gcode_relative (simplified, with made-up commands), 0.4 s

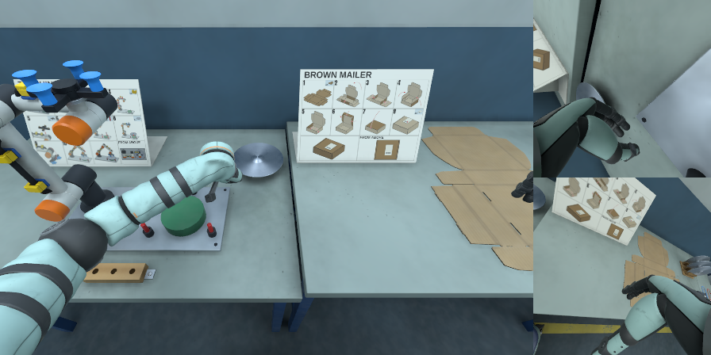R 337 -348 327, -28 19 -94, 78 -53 -34, 81, tips 13 -10 103, 18 89 104, 3 90 105. L 641 139 55, 42 60 -68, -42 79 44, 22, tips 13 -22 105, 18 -57 106, 3 -56 105. Base. Head 0 36. Camera 172 -1 555, 69 0 -72, 0 -100 0

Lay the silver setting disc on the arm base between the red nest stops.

T2 G91 G1 X1.0 Y-17.0 Z-4.5 A9.9 B1.1 C-12.8 S22.1
